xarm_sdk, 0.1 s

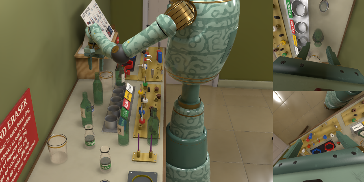R 256 -417 353, -1 0 -100, -1 100 0, 110. L 503 156 224, 0 0 -100, 98 18 0, 52. Base. Camera -374 1547 1011, 36 -79 -50, -91 -42 1
right.set_servo_cartesian([255.9, -417.2, 353.2, 179.7, -0.5, -179.7])
right.set_gripper_position(850)
left.set_servo_cartesian([503.1, 156.5, 224.1, -179.9, -0.1, 100.1])
left.set_gripper_position(402)
base.move(0.0, 0.0, 0.0)

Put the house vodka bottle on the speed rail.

right.set_servo_cartesian([256.0, -417.5, 353.1, 179.7, -0.5, -179.7])
left.set_servo_cartesian([503.0, 155.9, 219.9, -179.9, -0.1, 100.1])
